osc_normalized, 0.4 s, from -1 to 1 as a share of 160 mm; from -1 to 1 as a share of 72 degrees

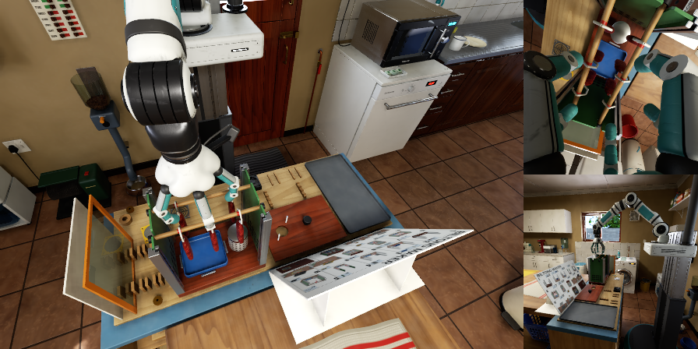R 632 -98 336, -7 4 -100, 86 -50 -8, 103, tips 0 -64 147, 55 -18 147, 33 46 147, -34 47 147, -54 -17 147. Base. Camera 940 -98 757, -60 25 -76, 35 94 4

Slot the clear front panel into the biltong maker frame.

[-0.036, -0.195, -0.009, 0.022, -0.016, 0.323, 0.11, 0.000, 0.069, 0.000, -0.083, 0.028, 0.001, -0.051, -0.073, 0.000, 0.051, -0.073, 0.000, 0.081, 0.022, 0.001, 0.000, 0.000, 0.000]
